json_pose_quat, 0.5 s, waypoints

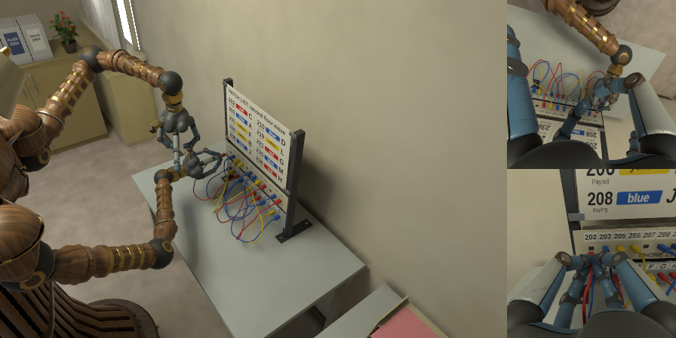R 787 338 985, 99 17 -2, 10 -67 -73, 2, tips 0 -10 178, 11 0 177, 1 11 178, -12 0 178. L 589 203 1197, 0 0 -100, -94 34 0, 20, tips 0 20 163, 146 0 158, -1 -20 162, -145 0 158. Base. Camera 374 -921 2049, 33 68 -65, 91 -42 2
{"right": {"position": [0.787, 0.338, 0.985], "rotation": [0.333, -0.675, 0.229, -0.617], "gripper": 0.002, "thumb": [0.000, -0.010, 0.178], "index": [0.011, 0.000, 0.177], "middle": [0.001, 0.011, 0.178], "ring": [-0.012, 0.000, 0.178]}, "left": {"position": [0.589, 0.203, 1.197], "rotation": [0.001, -0.573, 0.819, 0.001], "gripper": 0.020, "thumb": [0.000, 0.020, 0.163], "index": [0.146, 0.000, 0.158], "middle": [-0.001, -0.020, 0.162], "ring": [-0.145, 0.000, 0.158]}, "base": [0.000, 0.000, 0.000]}

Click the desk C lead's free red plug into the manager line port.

{"right": {"position": [0.804, 0.341, 0.985], "rotation": [0.341, -0.675, 0.261, -0.599], "gripper": 0.000, "thumb": [0.000, 0.003, 0.170], "index": [-0.007, 0.000, 0.166], "middle": [0.000, -0.009, 0.165], "ring": [0.008, 0.000, 0.165]}, "left": {"middle": [-0.001, -0.020, 0.163]}}
